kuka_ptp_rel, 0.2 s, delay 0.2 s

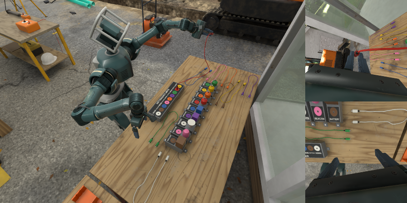R joints 132 75 -111 96 -78 108 -159, 399 -442 235, 0 0 -100, 0 -100 0, 110. L joints 120 37 -93 80 48 -82 -13, 657 301 442, 83 42 -38, -23 -35 -91, 14. Torso joints 371. Base. Camera 644 -887 988, -24 63 -74, 95 31 -4

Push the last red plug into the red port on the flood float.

R: PTP_REL {A1 0.06, A2 -0.05, A3 0.03, A4 -0.03, A5 0.04, A6 0.08, A7 0.03}
L: PTP_REL {A1 -2.86, A2 0.73, A3 0.00, A4 6.07, A5 2.94, A6 1.61, A7 8.13}
L: GRIP(0.5)
